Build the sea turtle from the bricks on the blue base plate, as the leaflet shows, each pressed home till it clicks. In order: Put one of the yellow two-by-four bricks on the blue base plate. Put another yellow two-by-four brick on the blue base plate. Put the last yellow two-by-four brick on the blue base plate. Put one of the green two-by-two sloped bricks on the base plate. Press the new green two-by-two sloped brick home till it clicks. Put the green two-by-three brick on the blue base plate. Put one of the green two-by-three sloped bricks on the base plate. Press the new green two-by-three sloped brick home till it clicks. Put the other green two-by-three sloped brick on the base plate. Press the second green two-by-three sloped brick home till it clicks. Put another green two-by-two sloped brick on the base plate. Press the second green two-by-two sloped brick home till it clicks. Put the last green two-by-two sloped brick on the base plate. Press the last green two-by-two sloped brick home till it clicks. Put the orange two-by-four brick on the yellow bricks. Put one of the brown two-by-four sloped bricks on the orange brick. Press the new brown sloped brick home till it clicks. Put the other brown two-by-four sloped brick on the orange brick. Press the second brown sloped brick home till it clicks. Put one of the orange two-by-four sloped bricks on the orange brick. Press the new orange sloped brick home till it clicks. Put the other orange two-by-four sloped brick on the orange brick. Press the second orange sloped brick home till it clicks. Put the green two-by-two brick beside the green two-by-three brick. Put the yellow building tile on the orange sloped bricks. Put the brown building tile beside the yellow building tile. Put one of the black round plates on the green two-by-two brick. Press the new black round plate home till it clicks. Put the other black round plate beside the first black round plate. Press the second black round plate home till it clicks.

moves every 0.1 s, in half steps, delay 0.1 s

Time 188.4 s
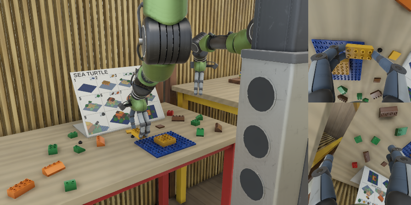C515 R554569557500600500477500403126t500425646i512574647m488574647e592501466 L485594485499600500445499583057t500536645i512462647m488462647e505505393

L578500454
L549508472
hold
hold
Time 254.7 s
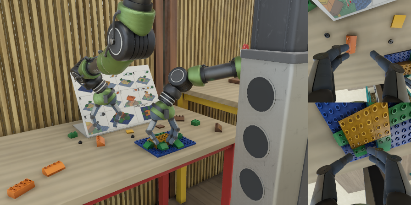C515 R506597469500600501594500534036t500475643i512527647m488529647e598511445 L450590492500600500596500526049t500534646i512467647m488468647e484506423

R472490479t500497502i500501500
R470498477t500498501
R474506480
R483508486t500499500
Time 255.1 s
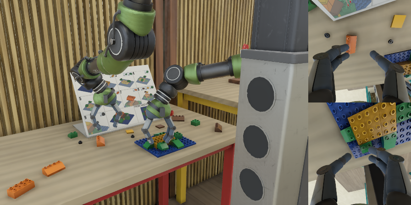C515 R502596466500600500594499535041t500471645i512529647m488529647e596511445 L450590492500600500596500526049t500534646i512467647m488468647e484506423

R493512492
R501514496
R505518497498500502500
R507520497
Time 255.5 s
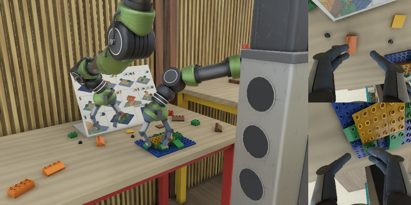C515 R500598465500600500594499534041t500471645i512529647m488529647e593511445 L450590492500600500596500526049t500534646i512467647m488468647e484506423

R509522498496500501500
R511524498
R509522498
R509522496
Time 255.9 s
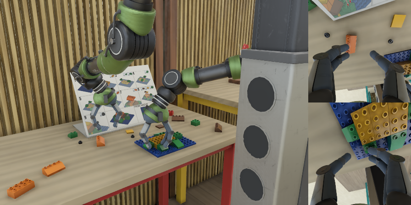C515 R500599465500600499594500534040t500471645i512527644m488529647e593510446 L450590491500600500596500526049t500534646i512467647m488468647e484505423

R507518495i500502503
R503506497498500502500i500503504
R498494500500500500500i500503505
R496482499i500504505
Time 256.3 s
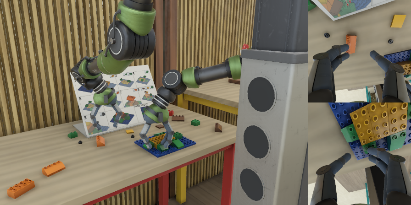C515 R500599465500600500594500534040t500471645i512527644m488529647e592510446 L450590491500600500597500526049t500534646i512467647m488468647e484505423

R498474500i500504504
R500476498
Ri500500499
Ri500498498
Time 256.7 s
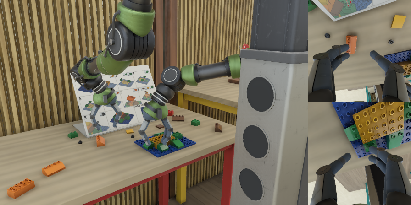C515 R500596465501600500594499534042t500471645i512531649m488529647e593511445 L450590492500600500596500526049t500534646i512467647m488468647e484506423

hold
Ri500499499
hold
R502494500 L502498498500492500500
R502486498 L502498498500480500500
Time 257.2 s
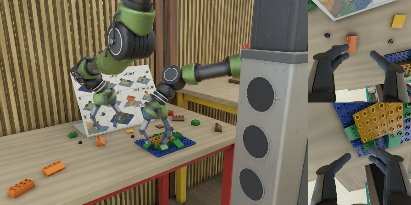C515 R500596465501600500594500534041t500471645i512529647m488529647e594511445 L450590492500600500596500526049t500534646i512467647m488468647e484506423

R511480506502492500500 L502498498500458500500
R528476523502482500500 L500498498500432500500
R551474546500462500500 L500498498500414502500
R575468568500442500500 L501498496500410500500
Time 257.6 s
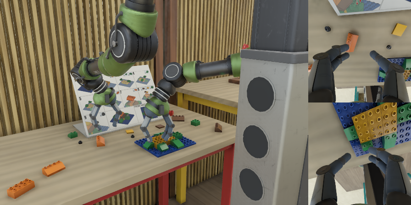C515 R502593467500600501592499539041t500471645i512529647m488529647e595511445 L450590491500600500587500550049t500534646i512467647m488468647e486507420

R593462582500424500500 L502498498500420500500
R600460587500414500500 L502498498502440500500
R599460591500408500500 L502498498502460500500
R592460592502404500500
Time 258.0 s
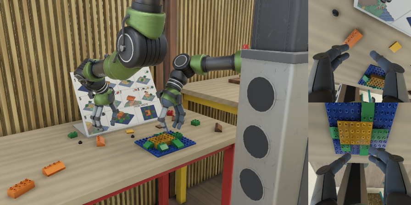C515 R516587480500600501568499573041t500471645i512529647m488529647e599511446 L450590491500600499558500582049t500534646i512467647m488468647e491509414

R582464600506404501500
R570468610513408505500
R553472622523412509500
R537476629534416512500
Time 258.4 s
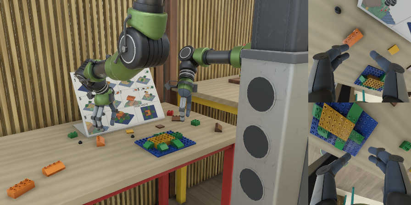C515 R529581497495600505522496597041t500471645i512529647m488529647e597511450 L450590491500600500553500585049t500534646i512467647m488468647e493510412

R528478631541418511500
R529480627546416506500
R537478621545412500500
R548476609541406491500
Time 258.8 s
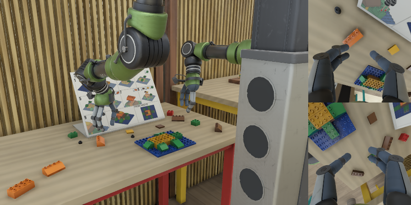C515 R534578518483596521477475594041t500471645i512529647m488529647e594510456 L450590491500600500553500585049t500534646i512467647m488468647e493510412

R561472595535402481500
R574470582526400473500
R590468565518402465500
R601464551509404459500
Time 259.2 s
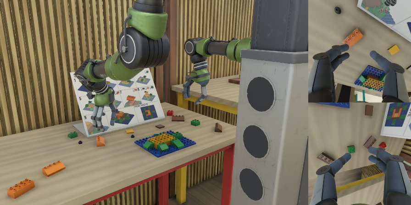C515 R543574534477593527430465562041t500470645i512529647m488529647e594509458 L450590491500600500553500585049t500534646i512467647m488468647e493510412

R614462533499408457500
R623458519487414456500
R631454510480418459500
R635452511475420464500
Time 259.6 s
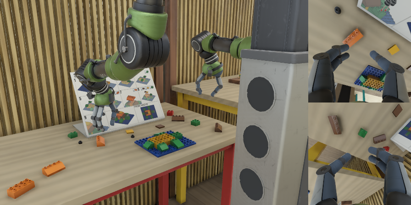C515 R562568539487598516403484518041t500470645i512529647m488529647e596509458 L450590491500600500553500585049t500534646i512467647m488468647e493510412

R632452525478418471500
R625454544484414480500
R615456564490414488500
R606458577497418493500
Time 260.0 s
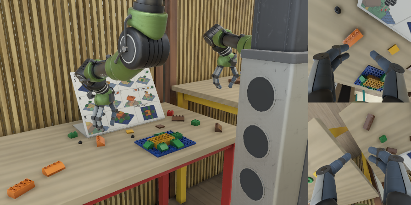C515 R583560543498600500404498473041t500470645i512529647m488529647e599510458 L450590491500600500553500585049t500534646i512467647m488468647e493510412

R590462575501430496500
R572470563502446498500
R548480543502464498500
R525488524502480498500
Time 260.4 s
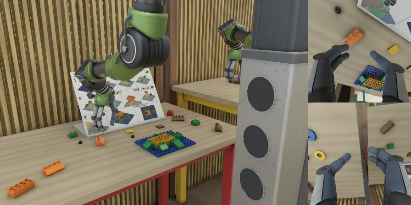C515 R597555555499600498421498439041t500470645i512529647m488529647e602510460 L450590491500600500553500585049t500534646i512467647m488468647e493510412

hold
hold
hold
hold
hold
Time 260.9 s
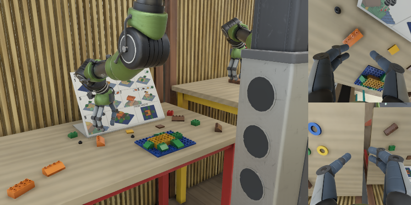C515 R599554557500600499425500434041t500470645i512529647m488529647e602509461 L450590491500600500553500585049t500534646i512467647m488468647e493510412

hold
R498500498
hold
R499498496
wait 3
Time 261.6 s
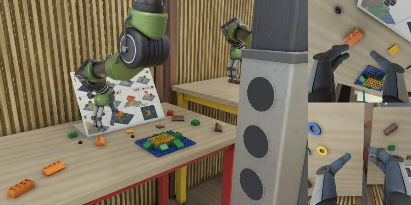C515 R599554557500600499424500434041t500470645i512529647m488529647e602509461 L450590491500600500553500585049t500534646i512467647m488468647e493510412

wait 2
Re499506504 Le500506502
hold
Re499518506 L500498498e502520498
Re499522506 Le503524497
R500498498e498530508 L500498498e503532497
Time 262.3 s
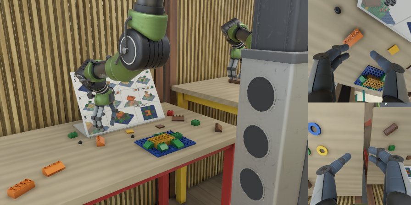C515 R599554557500600499425500434041t500470645i512529647m488529647e602510461 L450590491500600500553500585049t500534646i512467647m488468647e493511412

Re498532508 Le503536497
Re498536510 Le503540497
Re497540512 Le503544497
Re497542514 Le503548497
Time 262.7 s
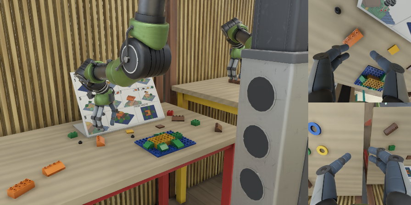C515 R599554557500600499425500434041t500470645i512529647m488529647e602516462 L450590491500600500553500585049t500534646i512467647m488468647e494516410

Re497546516 Le503550497
Re496548518 Le503554497
Re496550520 Le502556498
Re495550521 Le500556500
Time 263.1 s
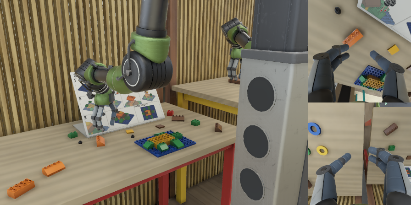C515 R599554557500600499424500434041t500470645i512529647m488529647e602523464 L450590491500600500553500585049t500534646i512467647m488468647e495525409

Re495550521 Le500556500
Re495548523 Le500556502
Re495548523 Le497554503
Re494546525 Le497554505
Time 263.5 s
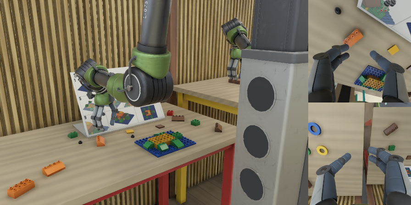C515 R599554557500600499424500434041t500470645i512529647m488529647e601531467 L450590491500600500553500585049t500534646i512467647m488468647e495534409

R500498498e494546525 Le497554505
Re494546527 Le494554507
Re494546527 Le494554507
Re494544529 Le494554509
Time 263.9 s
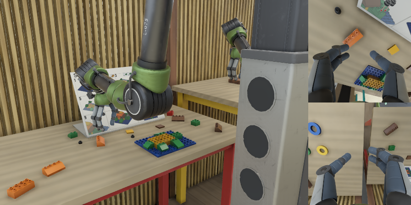C515 R599554557500600500425500434041t500470645i512529647m488529647e600539471 L450590491500600500553500585049t500534646i512467647m488468647e495543409

Re494544529 Le492552510
Re494542529 Le492552510
R500500498e494540529 Le491550512
Re494536527 Le492544510
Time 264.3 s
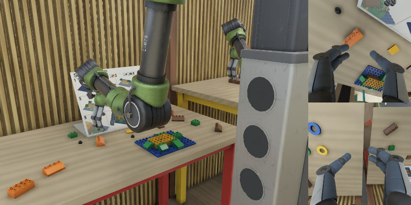C515 R599554557500600499425500434041t500470645i512529647m488529647e599547475 L450590491500600500553500585049t500534646i512467647m488468647e494551410

Re495530523 Le492536510
Re496522520 L500500498e494528509
R500500498e497518516 Le494522507
Re497514512
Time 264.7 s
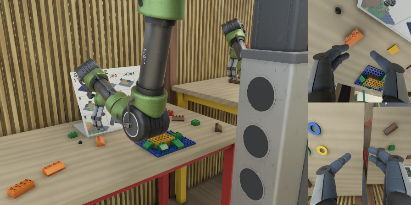C515 R599554557500600500424500434041t500470645i512529647m488529647e599552479 L450590491500600500553500585049t500534646i512467647m488468647e493558412

hold
hold
hold
L475502494498500498500
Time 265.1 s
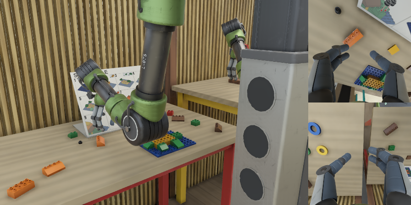C515 R599554557500600499425500434041t500470645i512529647m488529647e598554481 L450590491500600500553500585049t500534646i512467647m488468647e492560412

L443502488497500495500
L396504479496498489500
R500500498 L360506473493498484500
L335506470492498480500
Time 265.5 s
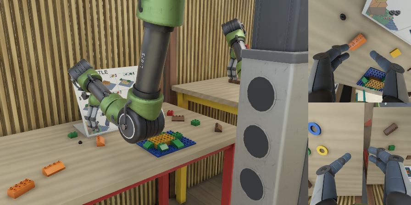C515 R599554557500600499425500434041t500470645i512529647m488529647e598554481 L443590490503600499553500585049t500534646i512467647m488468647e488559415

L326506474491500477500
L338508493493500476500
L354510519493500478500
L404512557492498480500
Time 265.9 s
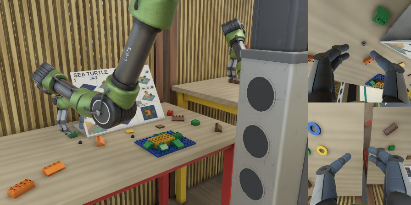C515 R599554557500600499424500434041t500470645i512529647m488529647e598554481 L415592486516599494552497585049t500534646i512467647m488468647e467550424

L463512592492498482500
L514510603495500485500
L538508590496500489500
L534504559
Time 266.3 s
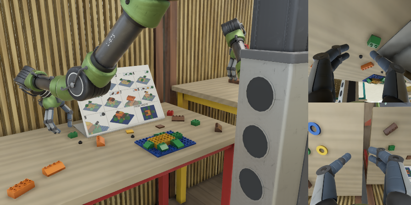C515 R599554557500600499424500434041t500470645i512529647m488529647e598554480 L404594498527596490551494586049t500534646i512467647m488468647e450533437

L522502529
hold
hold
hold
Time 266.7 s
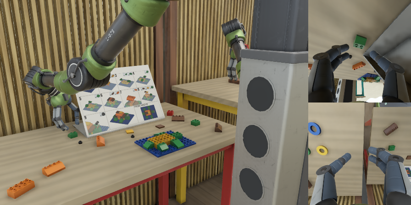C515 R599554557500600499425500434041t500470645i512529647m488529647e598554480 L409595506530595489551494586049t500534646i512467647m488468647e449530442

hold
L504512499500502500500
L504528499500504500500
L504540499500506500500
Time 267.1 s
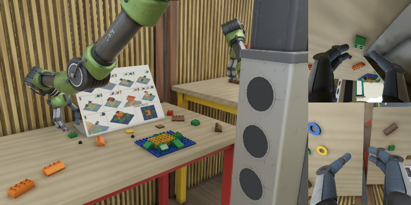C515 R599554557500600499425500434041t500470645i512529647m488529647e598554480 L409596506530595489551494586049t500534646i512467647m488468647e449530442

L502542498
L502534498
L503526497
L502512498
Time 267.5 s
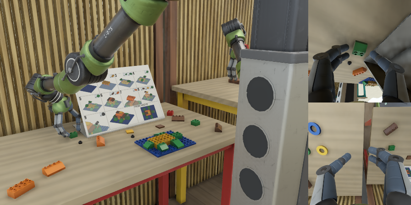C515 R599554557500600499424500434041t500470645i512529647m488529647e598554480 L409602506530595488553494584049t500534646i512467647m488468647e447526444

hold
hold
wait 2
Lt500495500i500505500m500506500
hold
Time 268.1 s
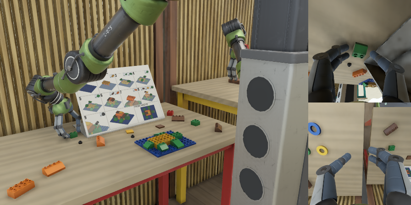C515 R599554557500600499425500434041t500470645i512529647m488529647e598554480 L409604506529595488553494584049t500534646i512467646m488468647e447525445

Lt500495500
Lt500495500i500505500m500506500
Lt500494500i500505500m500506500
Lt500495500i500505500m500506500
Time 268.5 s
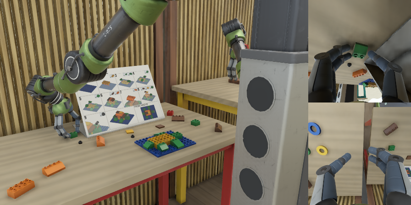C515 R599554557500600499425500434041t500470645i512529647m488529647e598554480 L409604506529595488553494584039t500528646i512470646m488474647e447525445

Lt500499500i500505500m500501500
Li500505500
Li500505500
Li500505500
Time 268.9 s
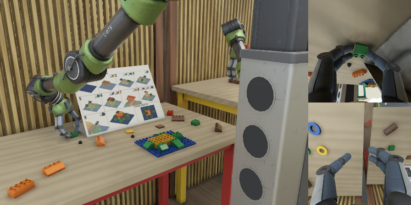C515 R599554557500600499425500434041t500470645i512529647m488529647e598554480 L409604506529595488553494584033t500526646i512476646m488476647e447525445

Li500505500
Li500504500
Lt500499499i500499500m500502499
Lt500494498i500502499m500505498
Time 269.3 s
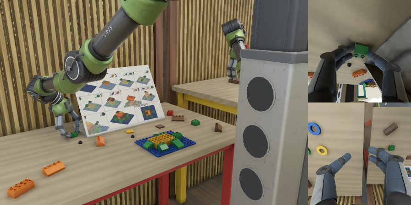C515 R599554557500600499425500434041t500470645i512529647m488529647e598554480 L409604506529595488553494584031t500526646i512480647m488476647e447525445

Lt500489497i500506498m500508498
Lt500487496i500509497m500510497
hold
hold
